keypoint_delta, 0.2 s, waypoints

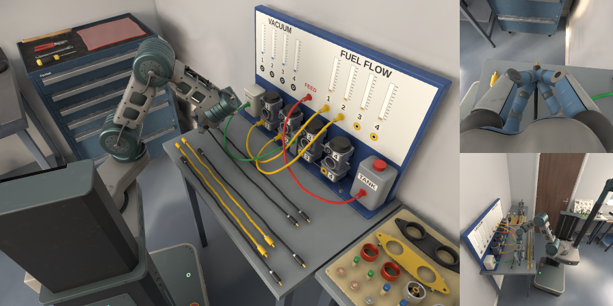R -160 717 928, -45 70 56, 86 50 6, 4, tips 0 -8 159, 10 0 160, 0 15 157, -15 0 157. Base. Camera 800, -5 70 72, 100 7 0

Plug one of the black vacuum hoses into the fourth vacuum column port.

R503445491513507501505502498t500509495i487500493m500493497r507500497 B500500500
